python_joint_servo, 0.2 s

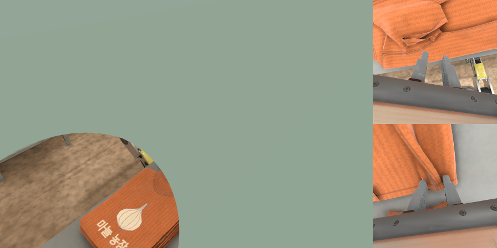R joints 106 28 -115 54 -68 84 -68, 588 -256 31, 1 0 -100, 100 0 1, 30. L joints 126 37 -106 98 -61 93 33, 422 156 152, 0 1 -100, -42 -91 -1, 26. Torso joints 240. Base. Camera 1026 -763 750, -58 60 -56, 75 66 -8
right.servo_j([1.847, 0.490, -2.010, 0.942, -1.193, 1.470, -1.193])
right.gripper.move(0.030)
left.servo_j([2.208, 0.654, -1.855, 1.719, -1.071, 1.624, 0.572])
left.gripper.move(0.026)
torso.move(0.240)
base.move(0.000, 0.000, 0.000)

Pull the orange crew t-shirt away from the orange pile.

right.servo_j([1.842, 0.491, -2.010, 0.944, -1.195, 1.464, -1.192])
